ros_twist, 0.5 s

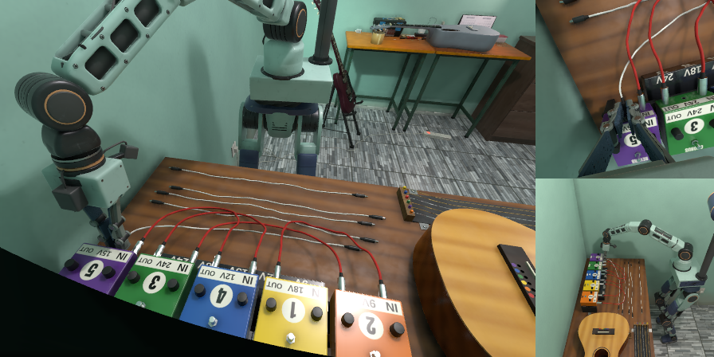R 663 -291 109, 15 -2 -99, 9 100 -1, 9. Base. Camera 908 25 545, -72 -6 -69, -9 100 1

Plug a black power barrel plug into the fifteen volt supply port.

twist: {linear: {x: -0.002, y: 0.001, z: 0.013}, angular: {x: 0.00, y: -0.01, z: 0.00}}
gripper: {position: 0.024}
cmd_vel: {linear: {x: -0.001, y: 0.000}, angular: {z: -0.001}}
